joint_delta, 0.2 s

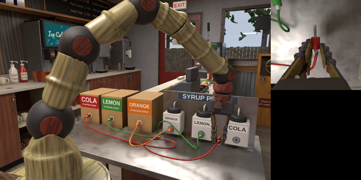R joints 50 23 23 82 5 48 -42, 459 -488 904, 8 0 -100, -20 -98 -2, 20. Torso joints 148. Base. Camera -417 -403 1264, 94 31 -18, 31 -95 -1

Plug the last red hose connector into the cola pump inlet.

R514579475414496526488480 B500500500
